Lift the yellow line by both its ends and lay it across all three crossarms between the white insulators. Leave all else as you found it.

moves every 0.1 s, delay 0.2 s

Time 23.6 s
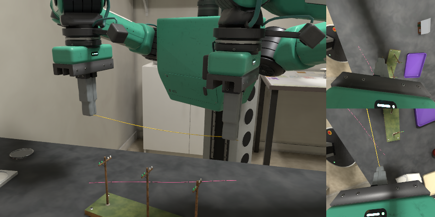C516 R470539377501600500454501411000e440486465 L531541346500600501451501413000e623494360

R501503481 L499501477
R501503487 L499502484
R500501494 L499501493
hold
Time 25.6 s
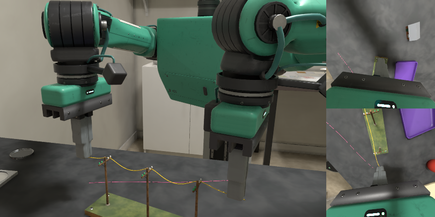C516 R471553360500600500452500412000e456498452 L529555330500600500452500412000e618496358

R506507499 L494506504
R504504500 L496503503
L498501503
hold
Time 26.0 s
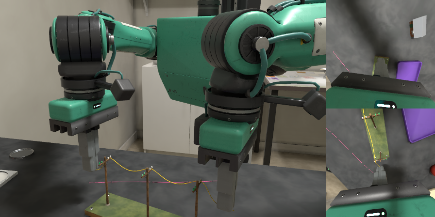C516 R474558358500600500452500412000e458501451 L526559332500600500452500412000e616496357

R500498501
hold
hold
R500499502500500500526 L500498501500500500526
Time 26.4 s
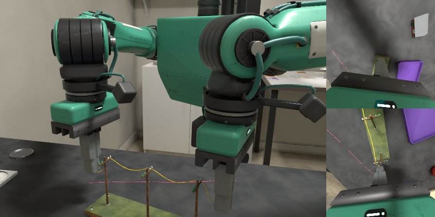C516 R474559358500600500452500412000e459501450 L526560332500600500452500412000e615496357

hold
hold
hold
R500498502 L501498501
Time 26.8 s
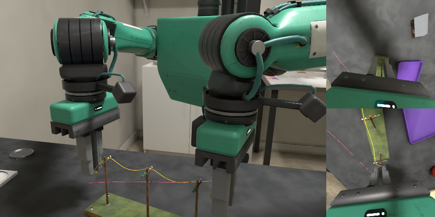C516 R474559358500600500452500412022e459501450 L526560332500600500452500412026e615496357

R497494504 L504494499
R492487506 L508487497
R488474508 L512474495
R487462509 L514462495
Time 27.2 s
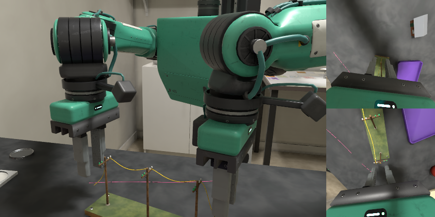C516 R474558358500600500452500412026e458501451 L526559331500600500452500412026e616496357

R488457509 L513457496
R491459508 L510459497e501489503
R493468505 L507468497
R496478504 L504478498
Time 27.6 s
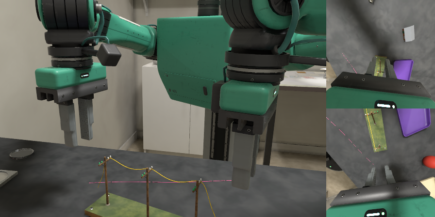C516 R469544361500600500452500412026e455493454 L532545329499600500452500412026e620494359

R498488503 L502489500
hold
hold
hold
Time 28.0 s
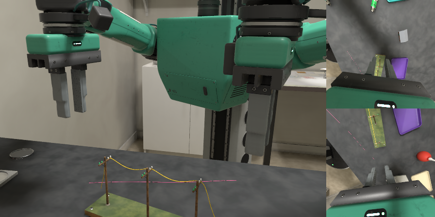C516 R466534362500600500452500412026e455488455 L534535328500600500452500412026e621492360

hold
hold
hold
hold
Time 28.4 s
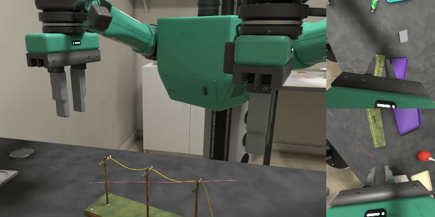C516 R466534362500600500452500412026e455488455 L534535328500600500452500412026e621492360

hold
hold
hold
hold
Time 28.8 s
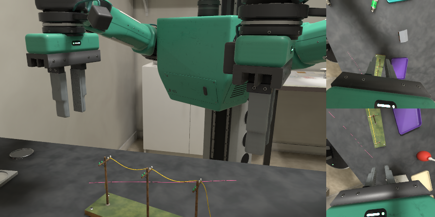C516 R466534362500600500452500412026e455488455 L534535328500600500452500412026e621492360

hold
hold
hold
hold
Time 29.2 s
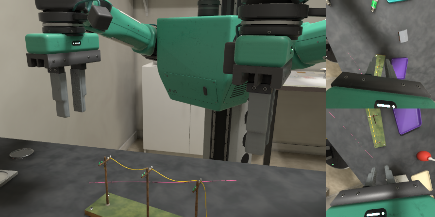C516 R466534362500600500452500412026e455488455 L534535328500600500452500412026e621492360

hold
hold
hold
hold
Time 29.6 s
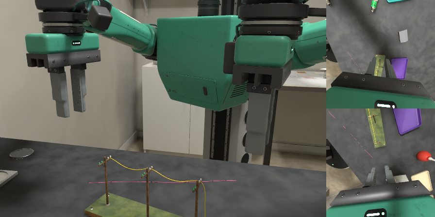C516 R466534362500600500452500412026e455488455 L534535328500600500452500412026e621492360

hold
hold
hold
hold
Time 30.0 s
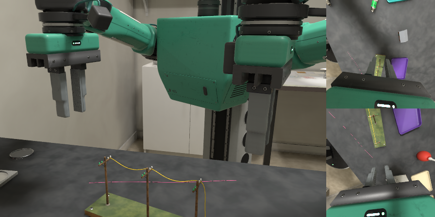C516 R466534362500600500452500412026e455488455 L534535328500600500452500412026e621492360

done
